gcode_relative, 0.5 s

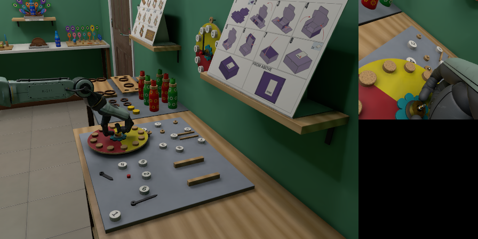R 485 -187 51, -1 0 -100, 82 -57 0, 16, tips 22 31 128, 23 81 130, 8 53 89, -13 49 80. Base. Camera -303 -932 610, 79 45 -42, 51 -86 2

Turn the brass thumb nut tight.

G91 G1 X2.5 Y-0.4 Z0.1 A0.3 B-0.3 C23.0 S16.3
